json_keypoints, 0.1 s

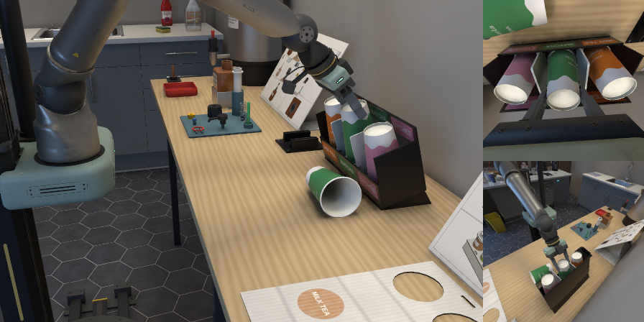R 687 -204 184, 63 0 -78, 0 100 0, 61. Camera 180 -1163 502, 23 89 -39, 97 -25 0
{"arm": {"points": [612.0, -204.0, 277.5, 687.3, -244.0, 183.9, 687.1, -163.2, 184.1]}}

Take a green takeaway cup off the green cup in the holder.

{"arm": {"points": [607.8, -204.0, 292.0, 683.1, -243.8, 198.4, 682.9, -163.3, 198.6]}}
